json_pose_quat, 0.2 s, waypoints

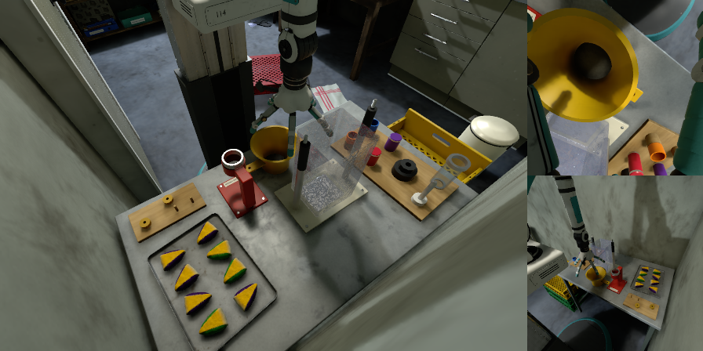R 379 30 136, 0 0 -100, 34 94 0, 158, tips 0 -116 128, 112 -36 129, 69 95 129, -69 95 129, -112 -36 129. Camera 817 -334 673, -50 30 -81, 54 84 -3
{"arm": {"position": [0.379, 0.030, 0.136], "rotation": [0.000, 0.171, 0.985, -0.001], "gripper": 0.158, "thumb": [0.000, -0.116, 0.128], "index": [0.112, -0.036, 0.129], "middle": [0.069, 0.095, 0.129], "ring": [-0.069, 0.095, 0.129], "little": [-0.112, -0.036, 0.129]}}

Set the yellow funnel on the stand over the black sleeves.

{"arm": {"position": [0.379, 0.004, 0.136], "rotation": [0.000, 0.172, 0.985, -0.001], "thumb": [0.000, -0.106, 0.136], "index": [0.102, -0.033, 0.135], "middle": [0.063, 0.086, 0.135], "ring": [-0.063, 0.086, 0.135], "little": [-0.102, -0.033, 0.135]}}
